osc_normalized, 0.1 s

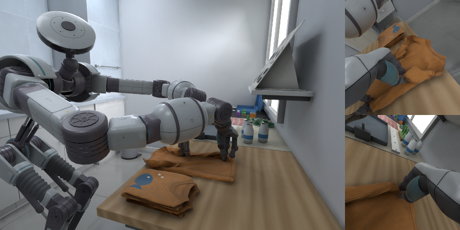R 927 -59 22, 1 1 -100, 61 79 1, 0, tips 20 46 154, 31 63 155, 5 62 154. L 748 -62 32, 2 14 -99, 13 98 14, 0, tips 20 -47 154, 31 -64 156, 6 -63 153. Base. Camera 816 -887 358, -15 97 -19, 99 15 1

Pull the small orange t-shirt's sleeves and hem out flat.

[0.000, 0.000, 0.000, 0.000, 0.000, 0.000, 1.00, 0.000, 0.000, 0.000, 0.000, 0.000, 0.000, 0.000, 0.000, 0.000, 0.000, 0.000, 0.000, 0.000, 0.000, 0.000, 1.00, 0.000, 0.000, 0.000, 0.000, 0.000, 0.000, 0.000, 0.000, 0.000, 0.000, 0.000, 0.000]
